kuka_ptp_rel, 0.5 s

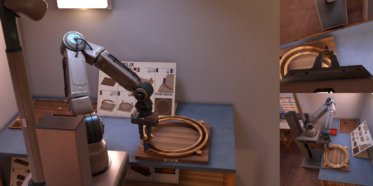R joints -31 52 -79 141 71 55 89, 322 -169 97, 0 1 -100, 15 99 1, 23. Torso joints 593. Base. Camera -1141 -486 1039, 88 20 -44, 20 -98 -5

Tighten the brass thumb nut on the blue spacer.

PTP_REL {A1 0.19, A2 -0.51, A3 0.32, A4 -0.03, A5 -0.35, A6 -0.54, A7 -2.57}
GRIP(38.4)
